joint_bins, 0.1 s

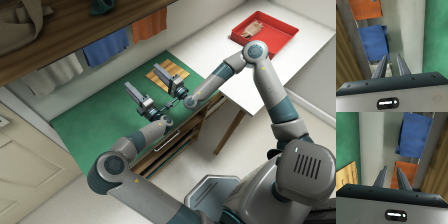R joints 117 22 -126 115 4 -86 33, 778 -90 199, 99 0 12, -12 0 99, 35. L joints 117 21 -126 115 5 -86 33, 779 90 199, 99 0 12, 12 0 -99, 35. Torso joints 457. Base. Camera 230 336 903, 38 -36 -85, -68 -74 0

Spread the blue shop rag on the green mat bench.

128 128 128 128 128 128 128 69 128 128 128 128 128 128 128 69 128 131 142 128
